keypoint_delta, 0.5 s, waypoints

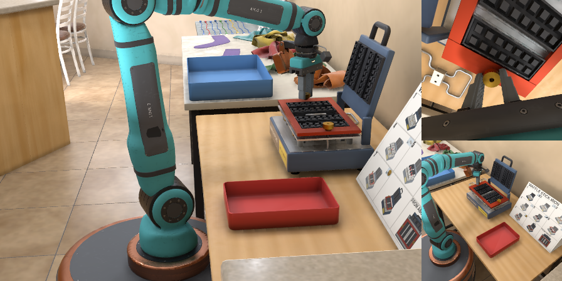R 279 497 1713, 0 100 0, -69 0 -72, 27. Camera 639, -1 35 94, 100 3 0

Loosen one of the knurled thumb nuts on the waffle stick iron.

R500500500470500486529500513
